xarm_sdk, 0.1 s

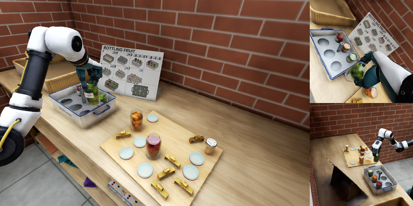R 580 -419 221, 0 0 -100, 98 19 0, 48, tips 15 15 124, 24 79 125, 7 78 125, -10 43 56, -22 42 51. Base. Camera 112 -816 525, 80 20 -56, 27 -96 4
arm.set_servo_cartesian([579.8, -418.9, 221.1, -179.9, 0.0, 100.9])
arm.set_gripper_position(425)
arm.move_thumb(15.1, 15.3, 124.4)
arm.move_index(24.5, 78.6, 125.3)
arm.move_middle(6.5, 77.9, 125.1)
arm.move_ring(-10.4, 43.3, 55.6)
arm.move_little(-22.0, 41.7, 50.8)
base.move(0.0, 0.0, 0.0)

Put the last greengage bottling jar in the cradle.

arm.set_servo_cartesian([584.2, -393.0, 217.1, -179.8, -0.1, 104.9])
arm.set_gripper_position(294)
arm.move_thumb(16.8, 38.5, 119.5)
arm.move_index(22.6, 65.6, 123.5)
arm.move_middle(6.3, 66.2, 122.1)
arm.move_ring(-10.1, 42.8, 55.8)
arm.move_little(-21.5, 41.2, 51.1)
base.move(0.0, -0.1, 0.0)
